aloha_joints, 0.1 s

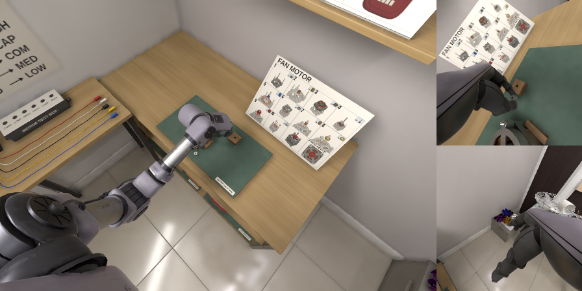R joints -3 7 135 -21 -100 67, 402 -362 246, 31 13 -94, 38 -92 0, 96, tips 15 -12 123, 26 105 124, 5 106 125, -16 106 122, -40 102 103. L joints 8 15 98 27 -68 -30, 530 326 90, 10 10 -99, -87 48 -4, 3, tips 15 -33 125, 21 -59 126, 5 -45 66, -12 -42 58, -27 -39 54. Torso joints 480. Base. Head 43 63. Camera 206 43 833, 33 31 -89, 68 -73 0
[0.139, 0.261, 1.712, 0.470, -1.179, -0.523, 0.03, 0.015, -0.033, 0.125, 0.021, -0.059, 0.126, 0.005, -0.045, 0.066, -0.012, -0.042, 0.058, -0.027, -0.039, 0.054, -0.051, 0.122, 2.349, -0.371, -1.748, 1.162, 1.00, 0.015, -0.012, 0.123, 0.026, 0.105, 0.124, 0.005, 0.106, 0.125, -0.016, 0.106, 0.122, -0.040, 0.102, 0.103, 0.480, 0.000, 0.000, 0.000, 0.754, 1.101]

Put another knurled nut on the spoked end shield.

[0.136, 0.233, 1.792, 0.326, -1.234, -0.339, 0.00, 0.017, -0.041, 0.123, 0.020, -0.052, 0.124, 0.005, -0.045, 0.066, -0.012, -0.042, 0.058, -0.027, -0.039, 0.053, -0.051, 0.123, 2.349, -0.371, -1.748, 1.162, 1.00, 0.015, -0.012, 0.123, 0.026, 0.105, 0.124, 0.005, 0.106, 0.125, -0.016, 0.106, 0.122, -0.040, 0.102, 0.103, 0.480, 0.000, 0.000, 0.000, 0.754, 1.101]
